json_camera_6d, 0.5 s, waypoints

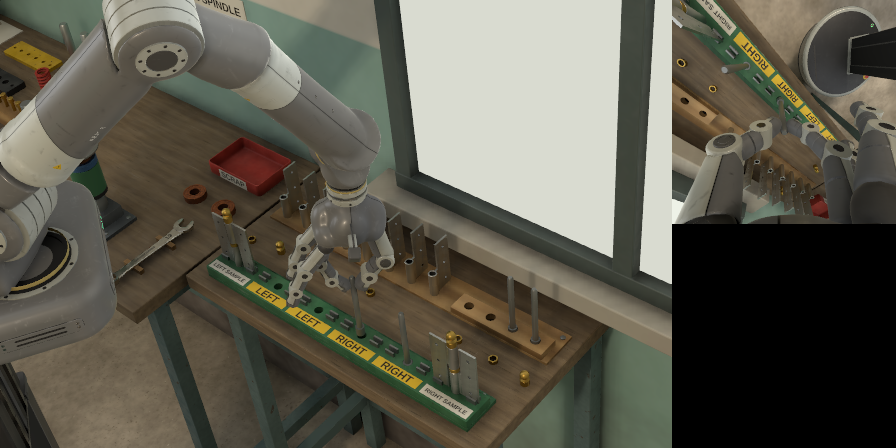R 26 88 1744, 5 75 66, -100 7 1, 4, tips 0 -15 176, 30 95 176, 0 12 178, -30 95 176. Camera 1365, -14 -74 -65
{"arm": {"position": [0.026, 0.088, 1.744], "rotation": [0.038, 0.660, -0.750, -0.998, 0.065, 0.007], "gripper": 0.004, "thumb": [0.000, -0.015, 0.176], "index": [0.030, 0.095, 0.176], "middle": [0.000, 0.012, 0.178], "ring": [-0.030, 0.095, 0.176]}}

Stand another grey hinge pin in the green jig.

{"arm": {"position": [0.027, 0.095, 1.750], "rotation": [0.038, 0.661, -0.750, -0.998, 0.066, 0.007], "gripper": 0.000, "thumb": [0.000, -0.005, 0.171], "index": [0.030, 0.095, 0.176], "middle": [0.000, -0.004, 0.171], "ring": [-0.030, 0.096, 0.176]}}
